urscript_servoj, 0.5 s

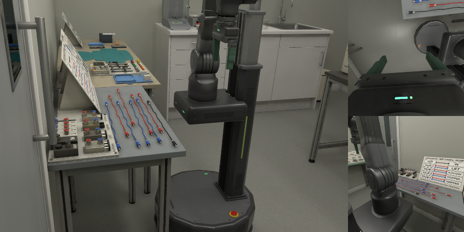R joints -85 17 81 0 82 85, 161 422 329, 1 0 -100, 0 -100 0, 110. Torso joints 429. Base. Camera 650 1490 590, -27 -89 -38, -96 28 4
servoj([-1.4875, 0.2998, 1.4199, -0.0051, 1.4237, 1.4880])
rq_move(0)
set_torso([0.429])
set_base([0.000, 0.000, 0.0000])

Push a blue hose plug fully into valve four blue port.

servoj([-1.3007, 0.1477, 1.6502, -0.0592, 1.3255, 1.3134])
set_base([0.000, 0.000, 0.0003])
